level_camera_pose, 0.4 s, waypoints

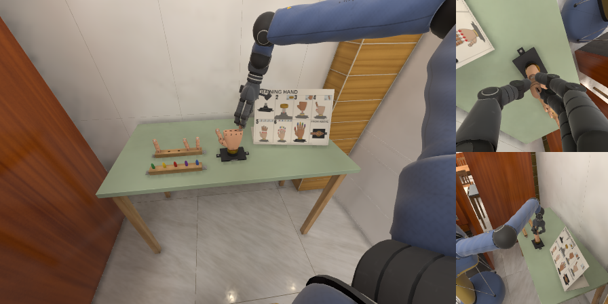R 67 372 666, -21 97 -9, -44 -17 -88, 4, tips 0 -12 175, 15 14 178, -15 13 177. Base. Head -18 39. Camera 561, 0 64 77, 100 0 0
R517593416479597491456483412004t500500500i500500500m500500500 B500500500 E500500

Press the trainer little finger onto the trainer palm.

R517595416479597492456483412000t500526486i500475489m500480491 E501500
